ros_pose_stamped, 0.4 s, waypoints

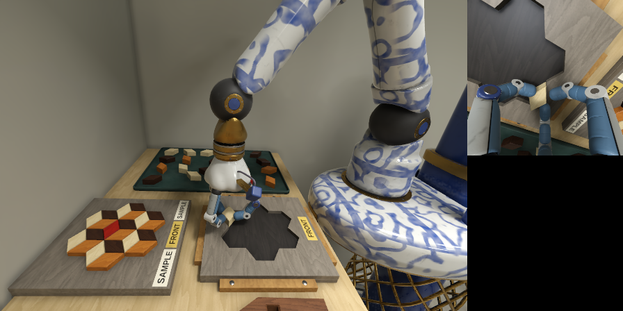R 452 105 26, 0 3 -100, 100 -3 0, 26, tips 0 -24 133, 14 8 130, -20 11 133. Base. Camera 462 467 338, -5 -91 -41, -100 3 5
pose: {position: {x: 0.4522, y: 0.1048, z: 0.0260}, orientation: {x: -0.716, y: -0.698, z: -0.009, w: 0.009}}
gripper: {position: 0.0257}
thumb: {thumb_x: 0.0000, thumb_y: -0.0238, thumb_z: 0.1328}
index: {index_x: 0.0136, index_y: 0.0083, index_z: 0.1297}
middle: {middle_x: -0.0199, middle_y: 0.0112, middle_z: 0.1328}
base: {forward: 0.0000, left: 0.0000, turn_left: 0.000}

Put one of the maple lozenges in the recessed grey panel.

pose: {position: {x: 0.4543, y: 0.1040, z: 0.0211}, orientation: {x: -0.717, y: -0.697, z: -0.010, w: 0.009}}
gripper: {position: 0.0106}
thumb: {thumb_x: 0.0000, thumb_y: -0.0197, thumb_z: 0.1307}
index: {index_x: 0.0135, index_y: 0.0083, index_z: 0.1298}
middle: {middle_x: -0.0162, middle_y: 0.0052, middle_z: 0.1296}
base: {forward: -0.0001, left: -0.0001, turn_left: 0.000}
